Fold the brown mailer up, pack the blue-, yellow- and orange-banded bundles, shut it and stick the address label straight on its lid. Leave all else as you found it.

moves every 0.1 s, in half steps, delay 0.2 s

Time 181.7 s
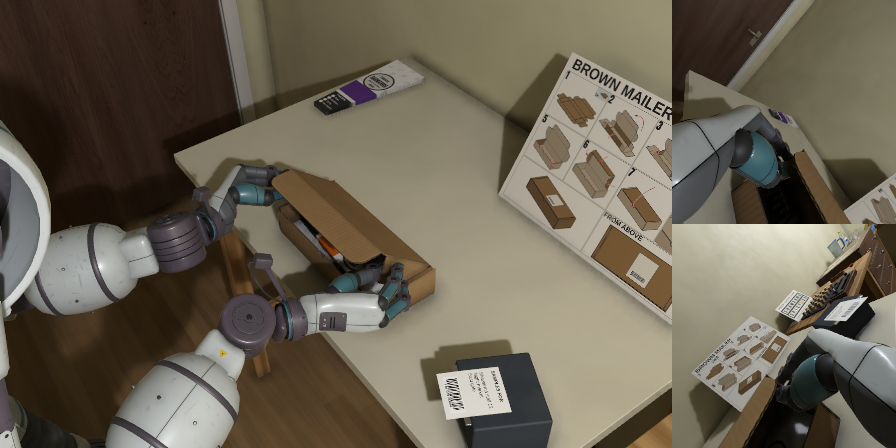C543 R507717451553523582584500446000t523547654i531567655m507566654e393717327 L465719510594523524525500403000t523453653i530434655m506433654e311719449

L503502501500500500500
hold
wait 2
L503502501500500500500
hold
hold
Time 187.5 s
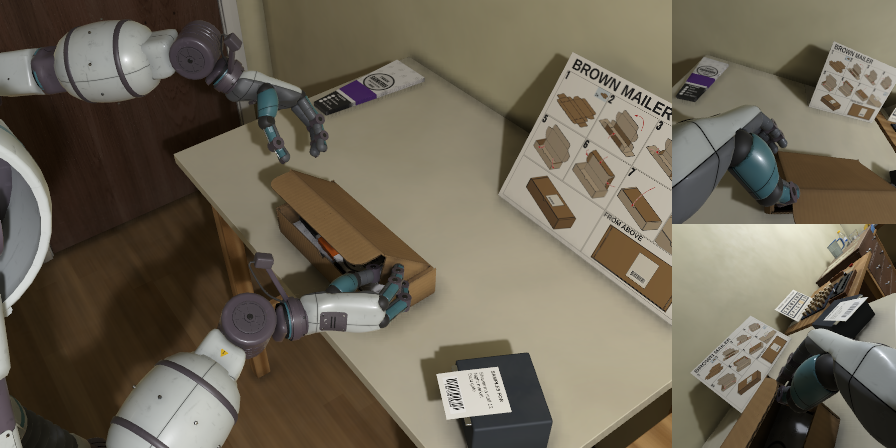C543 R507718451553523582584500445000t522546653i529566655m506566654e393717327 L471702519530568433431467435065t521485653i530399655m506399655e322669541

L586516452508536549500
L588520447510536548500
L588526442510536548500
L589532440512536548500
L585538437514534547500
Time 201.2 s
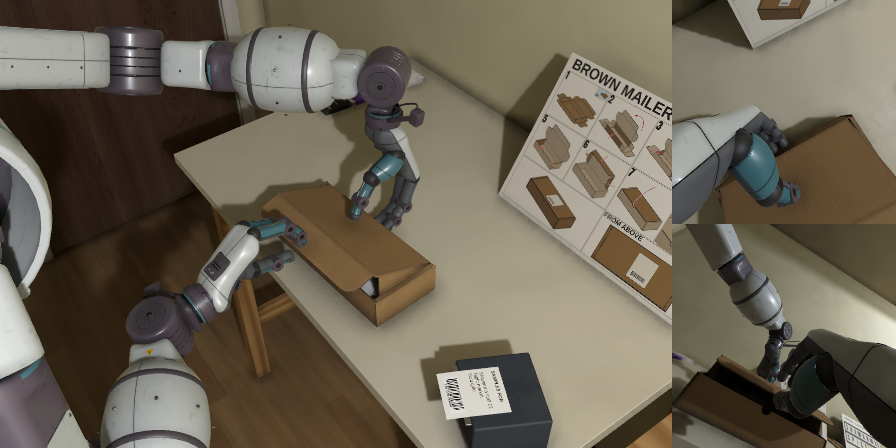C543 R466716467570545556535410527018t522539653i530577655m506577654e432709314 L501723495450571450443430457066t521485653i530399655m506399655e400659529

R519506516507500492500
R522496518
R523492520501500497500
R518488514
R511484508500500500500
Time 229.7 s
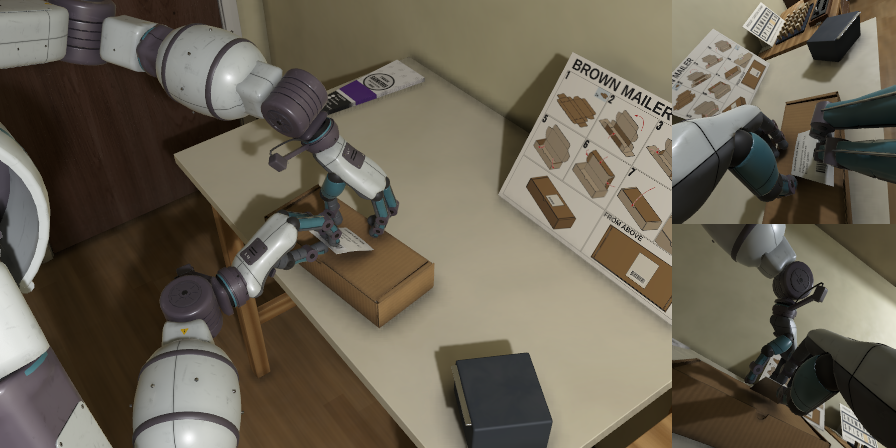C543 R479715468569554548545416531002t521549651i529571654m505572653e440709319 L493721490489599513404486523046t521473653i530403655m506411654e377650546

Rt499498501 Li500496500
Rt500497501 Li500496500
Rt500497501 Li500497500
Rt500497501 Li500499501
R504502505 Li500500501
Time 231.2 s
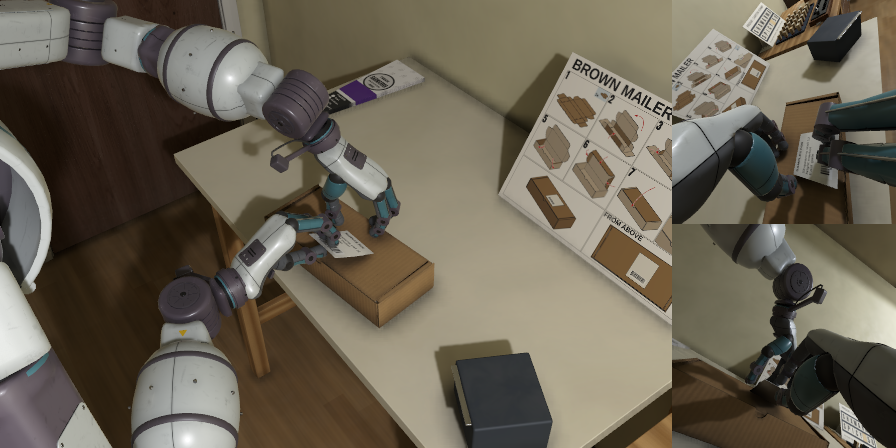C543 R480716469569554548545416531007t521544653i530570655m506572654e439709319 L494721489489599513404486522043t521472653i530406655m506412654e377650546

R500498500m500496500 L504462498t500497500i500506499m500505500e511478504
R497500499m500495500 L497468499498502501500t500501500i500501500m500499500
Rt500503499i500498499m500500499 L495474504496506495500t500496499i500503500m500501500
R498500501t501509498i499495498m500500499 L490478516492514488500t500499500i500501500m500502500
Rt501514496i499492496m500499498 L483480526490520483500t500499500m500501500
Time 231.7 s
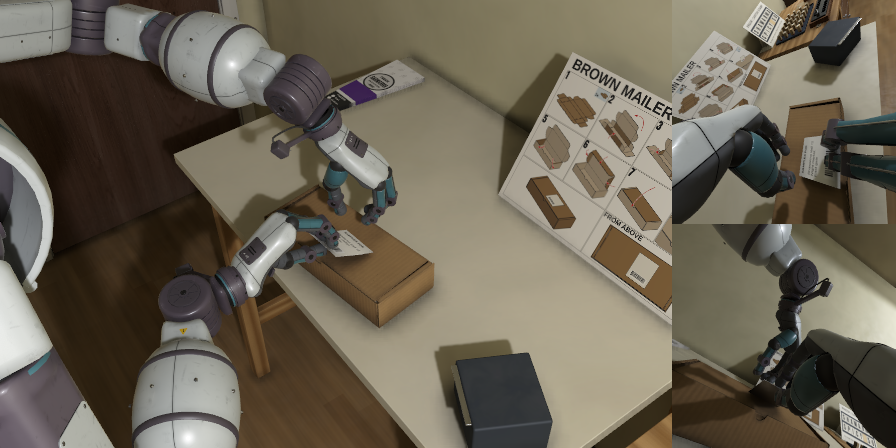C543 R480715469569554548545416531002t522543653i530565655m506566654e439709319 L493714489487598514404484523028t522466653i530418655m506418654e379646547

Rt501514495i499492496m500497498 L478484533485526478500t500493499i500504499m500503499
Rt501513496i500491496m500495498 L473486537481530474500t500499500i500501500m500501500
R499502498 L468492544479534470500t500497500i500502500
L472492544482532471500t500503501i500498501m500499501
L485498529489518481500i500499500m500500501e452492510
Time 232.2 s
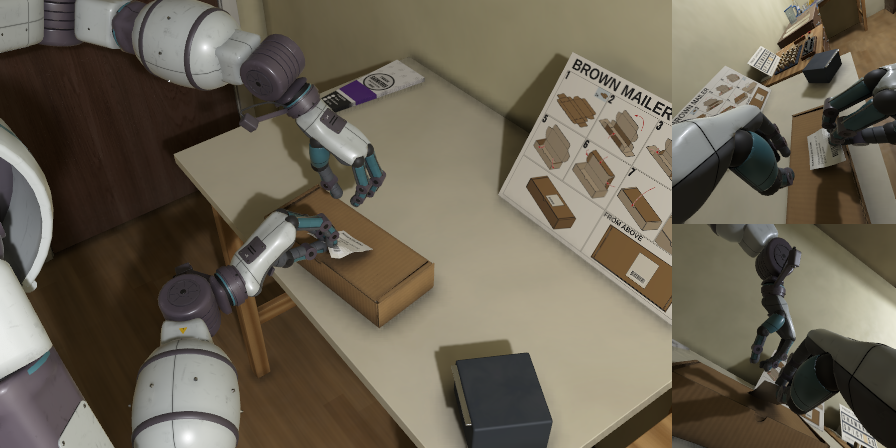C543 R480715469569554548545416531000t522548652i530563653m506566653e439709319 L490709496507600503410505543020t522461653i530422654m506420654e364644553

R500502500
Rt501508498i499493498m501497499 Lm500501500
Rt501506498m501498499 L502502499498500501500
hold
Rt501507498 L498502501
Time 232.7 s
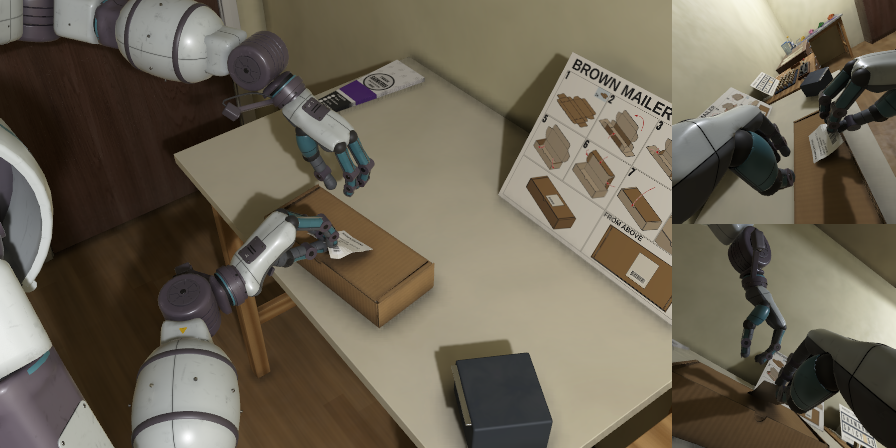C543 R480715469569554548545416531000t522548652i530563654m506566654e439709319 L488708500518598496417517553022t522463653i530420654m506420655e353642555

hold
hold
hold
R498502496 L500504500
hold
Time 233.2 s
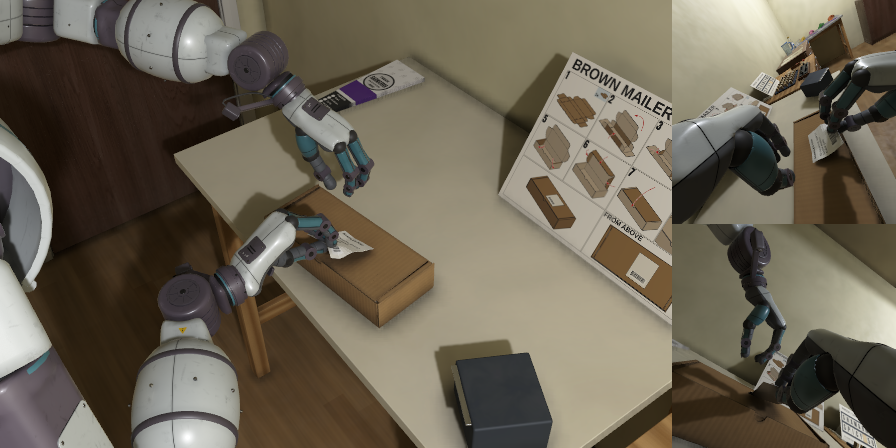C543 R480715469569554548545416531000t522547652i529562654m506566653e439709319 L487708500518598495417518552022t522463653i530420654m506421655e353643555

hold
hold
R506502504500496500500
R512504506500492500500
R517504507500490500500
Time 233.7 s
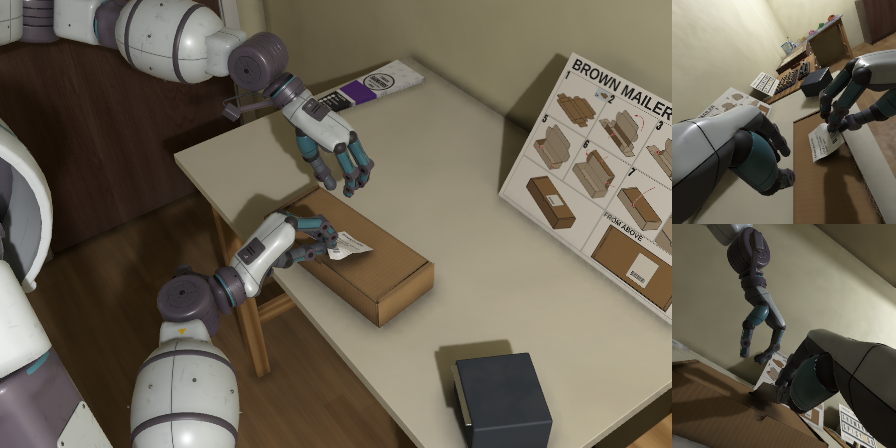C543 R479715469569554548545416531000t522547652i529562654m506566653e439709318 L487708500518598495417518552022t522463653i530420654m506421655e353643555

R514506507500490500500
R514508507
R511508508500496500500
R511508510
R511508510
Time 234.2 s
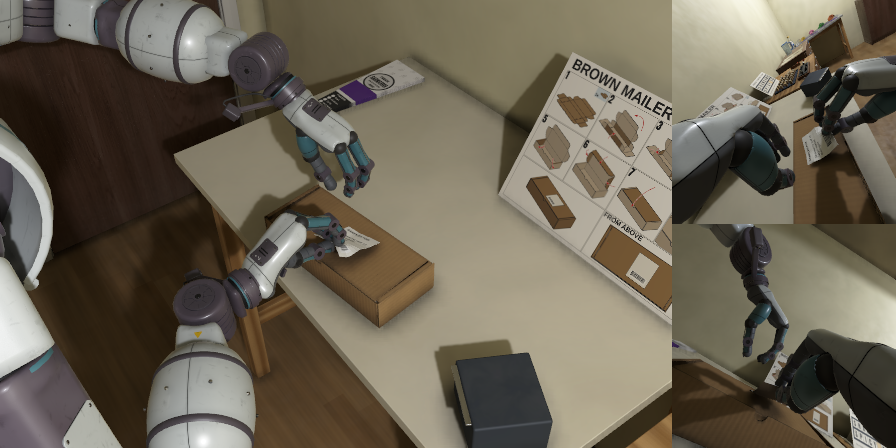C543 R483716471566554552542416534000t522547652i529562654m506566653e444707317 L487708500518598495417518552022t522463653i530420654m506421655e353643555

R511512510
R509512509
R504508505
R501504502
L499500498
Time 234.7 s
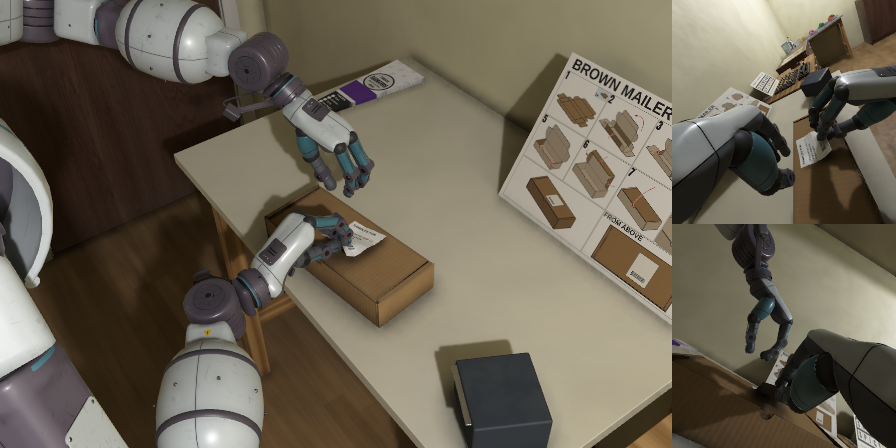C543 R486719473565554553542416534000t522547652i529562654m506566653e445707319 L487708500518598495417518552022t522463653i530420654m506421655e353643555

hold
hold
R500500500500506500500
R499500503500510500500
R495500504500512500500e482514522
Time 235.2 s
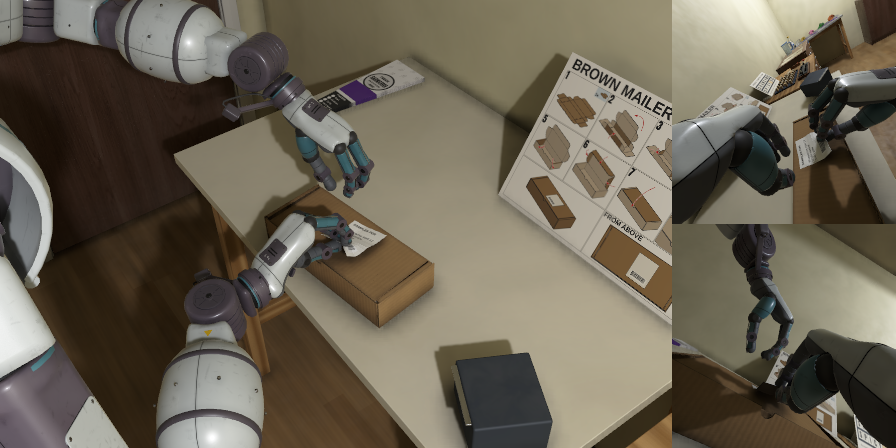C543 R486719473566554553542416534000t522547652i529562654m506566653e445707319 L487708500518598495417518552022t522463653i530420654m506421655e353643555

R495500504500512500500
R497500504500512500500
R499502503498512501500
R499500503500508500500
R499500503500504500500
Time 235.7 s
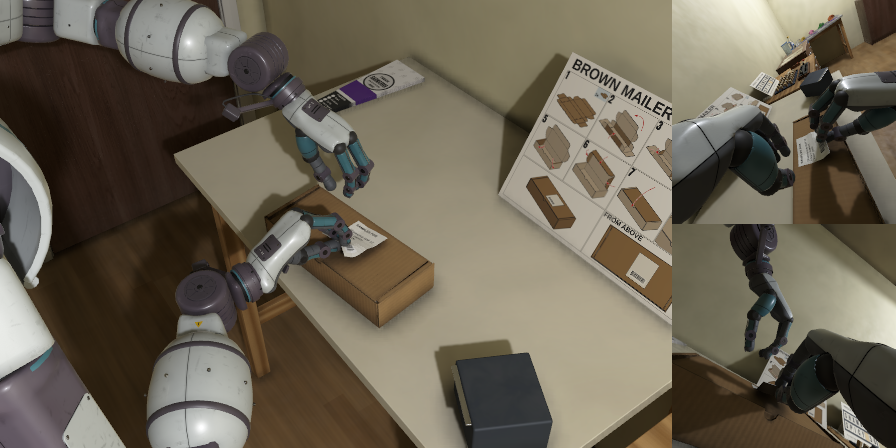C543 R485719474571554546545416529000t522547652i529562654m506566653e440710324 L487708500518598495417518552022t522463653i530420654m506421655e353643555

hold
R500500500
hold
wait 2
R501498502
hold
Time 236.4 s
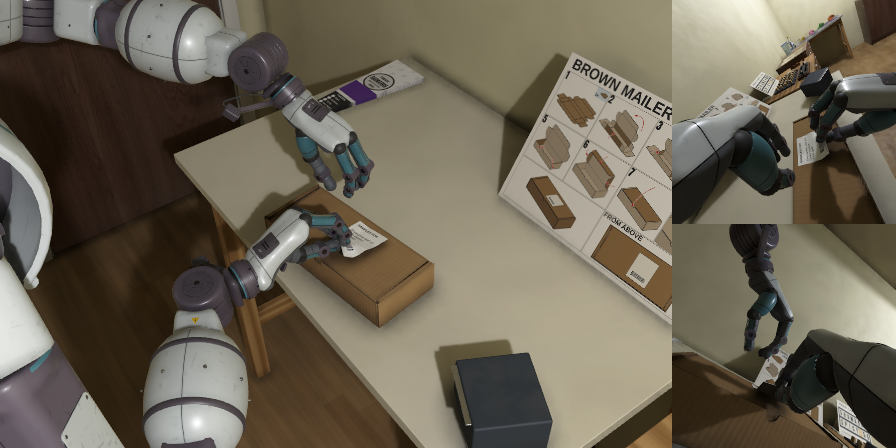C543 R485719474572554544546416528000t522547652i529562654m506566653e438712326 L487708500518598495417518552022t522463653i530420654m506421655e353643555

hold
hold
L522508476507502505500
L543516451514504511500
L554522436515504513500
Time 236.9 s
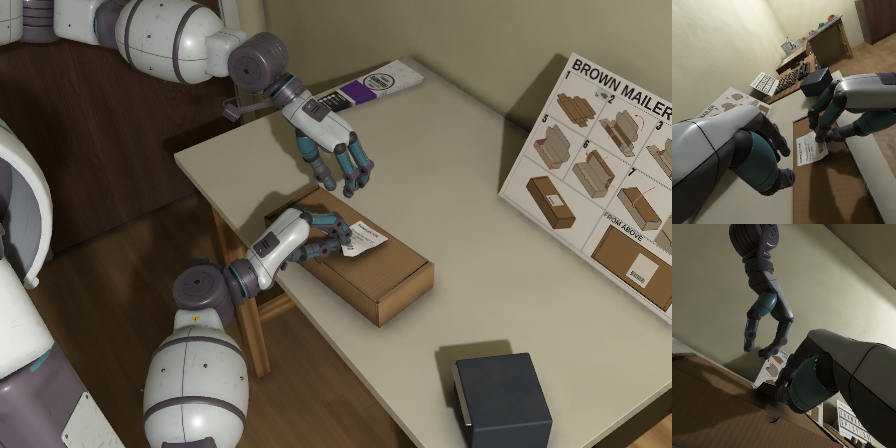C543 R485719474572554544546416528000t522547652i529562654m506566653e438712327 L487708500518598495417517552022t522463653i530420654m506421655e353643555

L547524446514502511500
L534524459512502507500
L523522474509502505500
L511526486e527504492
L504528494e513506494
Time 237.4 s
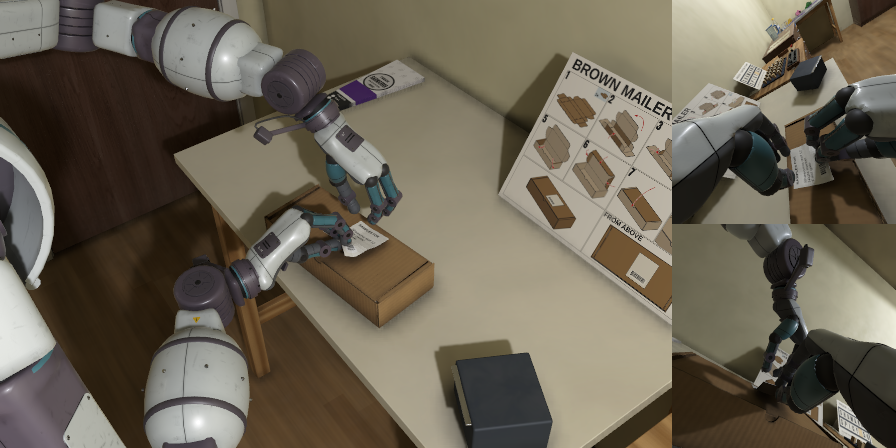C543 R486719474572554544546416528000t522547652i529562654m506566653e438712327 L498714488508599507417503556023t522464653i530420654m506421655e372646550

L500528500
L499526498500500500500
R501502502 L500526500
R503504501 L500524500
R504502503 L500520500
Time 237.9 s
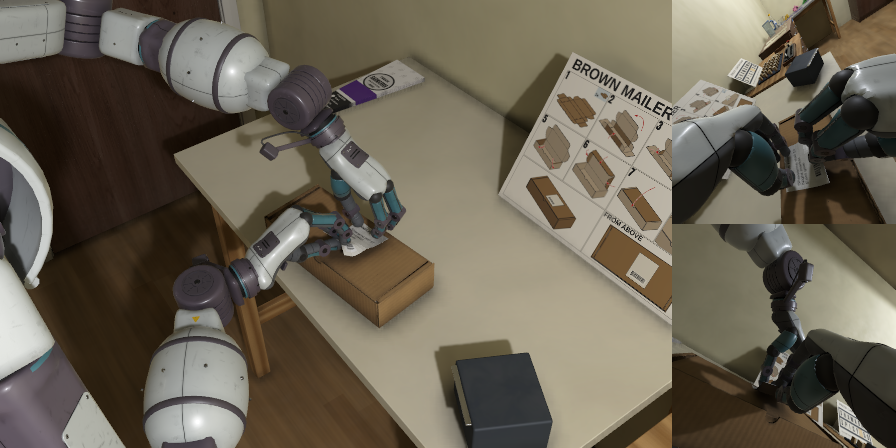C543 R485719474572554544546416528000t522547652i529562654m506566653e438712327 L499721487507599507417502556023t522464653i530420654m506421655e375648548

L500520500i500500501
Rt500509497m500498500 L500526500
L498530501i500499501
Rt501511496i500493497 Lt500499500
Rt501512496i500492497m500498499
